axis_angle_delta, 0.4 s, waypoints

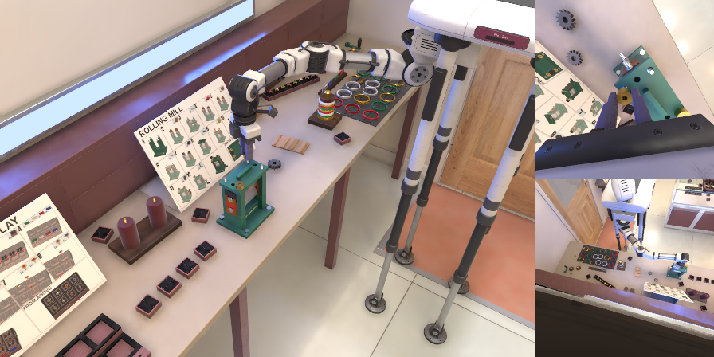R 515 593 216, -1 0 -100, -90 43 1, 23. Base. Camera -190 1481 1110, 43 -61 -66, -82 -58 0

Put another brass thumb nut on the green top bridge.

position: -0.1 0.0 -0.6; gripper: 0.0
base: 0.0 0.0 0.0
